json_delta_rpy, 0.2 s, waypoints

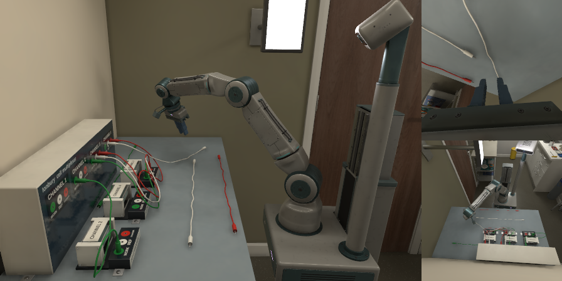R 526 -345 136, -28 -29 -91, 73 -68 0, 20. Base. Camera 344 945 530, 4 -95 -32, -100 -5 2

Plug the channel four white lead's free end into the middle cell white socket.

{"arm": {"position": {"x": -25.1, "y": -34.8, "z": -22.9}, "rotation": {"roll": -5.8, "pitch": 5.2, "yaw": 5.7}}}
